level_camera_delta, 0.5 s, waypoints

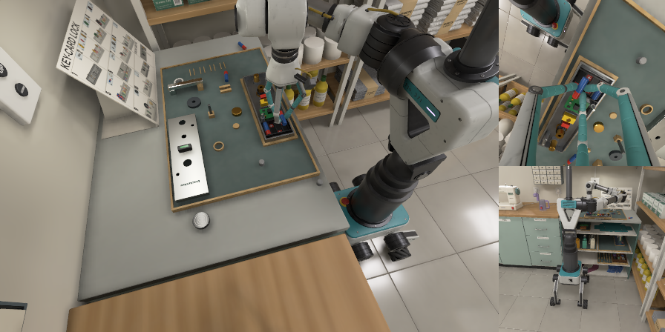R 54 546 513, -1 100 2, -98 0 -22, 12, tips 0 -16 200, 8 7 198, -7 7 198. Base. Camera 1466, -6 84 53, 100 7 0

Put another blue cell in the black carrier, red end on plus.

R503512497502498500488t500506498i498496499m503496499 B500500500
